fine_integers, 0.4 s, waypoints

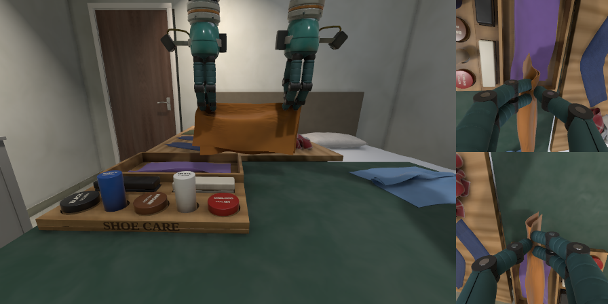R 593 -140 991, 22 0 -98, -98 0 -22, 0, tips 0 -8 145, 12 7 146, -12 7 146. L 599 45 988, 21 0 -98, 98 1 21, 1, tips 0 11 146, 12 -7 146, -12 -7 146. Base. Head 0 15. Camera 192 0 984, 97 0 -26, 0 -100 0
59317,-13957,99104,-21034,21077,-2365,0,0,-815,14512,1151,698,14602,-1152,710,14563,59877,4517,98802,21052,21213,2244,62,0,1058,14619,1151,-704,14567,-1152,-724,14612,0,0,0,-5,2622

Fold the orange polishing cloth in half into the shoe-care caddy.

62215,-8093,99106,-20641,20691,-3044,0,0,-799,14487,1151,647,14589,-1152,613,14593,62759,10388,98836,20682,20841,2867,0,0,947,14580,1151,-587,14502,-1152,-629,14573,-6,-11,0,-7,2627
